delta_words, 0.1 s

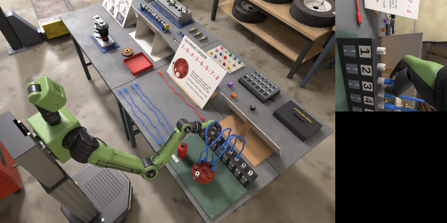R 280 1143 662, 71 56 -41, 57 -12 82, 15, tips 15 26 124, 15 68 125, 6 44 73, -10 40 66. Base. Camera 2113, 0 81 58, 100 0 0

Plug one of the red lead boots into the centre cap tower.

R left 28 up 32 away 16 tipaway 2 ccw 1 close 1t500501500i500500500m500500501r500500501 B500500500
